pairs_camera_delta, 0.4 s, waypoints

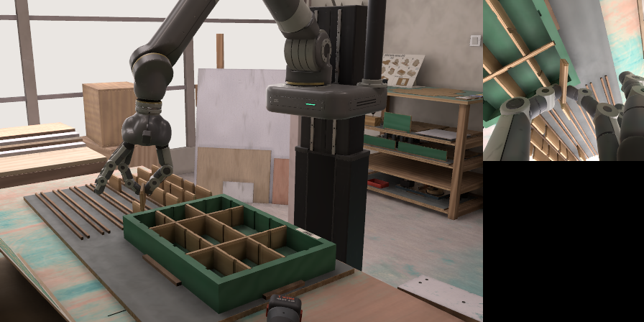R -234 59 1192, -11 97 23, -99 -8 -14, 2, tips 0 -14 175, 30 97 175, 0 12 177, -30 104 172. Base. Camera 502, 0 -97 -25

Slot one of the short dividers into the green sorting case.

position x=+76 y=+23 z=-88 rotation rx=+0.3 ry=+21.5 rz=+5.7 grip=-2 thumb thumb_x=+0 thumb_y=+25 thumb_z=-13 index index_x=+0 index_y=-3 index_z=+1 middle middle_x=+0 middle_y=-39 middle_z=-23 ring ring_x=+0 ring_y=-4 ring_z=+2 | base forward=+0 left=+0 turn_left=+0.0
